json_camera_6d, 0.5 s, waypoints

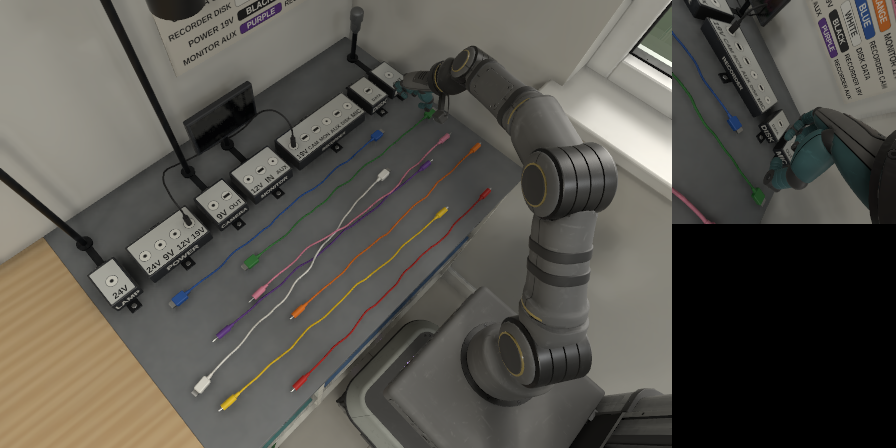R 173 -273 955, 10 27 96, -78 -57 24, 18, tips 14 18 91, 14 61 91, 5 36 62. Base. Camera 1655, 5 -44 -90
{"arm": {"position": [0.173, -0.273, 0.955], "rotation": [-0.612, 0.777, -0.149, -0.784, -0.571, 0.244], "gripper": 0.018, "thumb": [0.014, 0.018, 0.091], "index": [0.014, 0.061, 0.091], "middle": [0.005, 0.036, 0.062]}, "base": [0.000, 0.000, 0.000]}

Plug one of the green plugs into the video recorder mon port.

{"arm": {"position": [0.241, -0.314, 1.033], "rotation": [-0.612, 0.777, -0.146, -0.784, -0.572, 0.241], "gripper": 0.018, "thumb": [0.014, 0.018, 0.091], "index": [0.014, 0.061, 0.091], "middle": [0.005, 0.036, 0.062]}, "base": [0.000, 0.000, 0.000]}
